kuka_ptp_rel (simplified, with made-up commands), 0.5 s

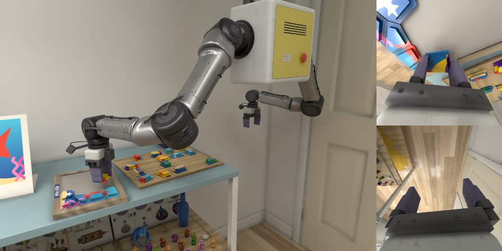R joints -8 38 -7 118 37 -101 22, 338 -356 940, 0 0 -100, 0 -100 0, 94. L joints -26 45 26 95 50 -87 23, 263 609 926, 0 -1 -100, 60 -80 1, 46. Torso joints 520. Base. Camera -565 892 1287, 75 -62 -23, -64 -77 -2

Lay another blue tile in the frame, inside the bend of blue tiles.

R: PTP_REL {A1 -0.09, A2 0.04, A3 0.05, A4 0.04, A5 0.02, A6 0.01, A7 -0.01}
L: PTP_REL {A1 7.75, A2 -0.15, A3 1.56, A4 -13.20, A5 -2.35, A6 0.46, A7 10.69}
L: GRIP(42.7)
